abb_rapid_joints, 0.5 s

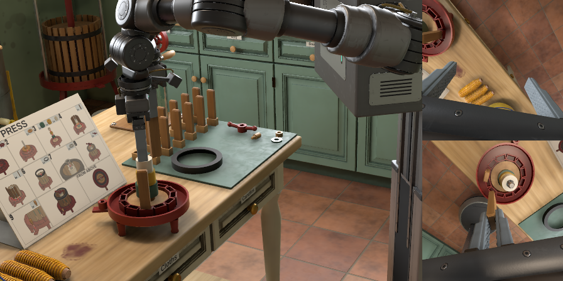R joints 111 4 -113 81 -72 24 -35, 566 -66 325, 0 0 -100, 37 -93 0, 11. L joints 110 14 -113 80 -75 23 155, 594 152 331, 0 0 -100, 0 100 0, 110. Torso joints 849. Base. Camera 573 1552 916, -8 -92 -39, -99 12 -6
T_ROB_R: MoveAbsJ [110.6,4.4,-112.9,81.2,-72.3,23.7,-35.1], vmax, fine, tool0;
T_ROB_R: g_MoveTo 11.0;
T_ROB_L: MoveAbsJ [110.2,13.5,-113.3,79.6,-75.5,22.6,155.0], vmax, fine, tool0;
T_ROB_L: g_MoveTo 110.0;
Set_torso [849.4];
Set_base [0.0,0.0,0.0];

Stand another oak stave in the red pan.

T_ROB_R: MoveAbsJ [110.1,1.0,-114.9,78.5,-70.0,24.2,-36.5], vmax, fine, tool0;
T_ROB_R: g_MoveTo 0.0;
T_ROB_L: MoveAbsJ [110.3,13.7,-113.2,79.8,-75.5,22.6,155.0], vmax, fine, tool0;
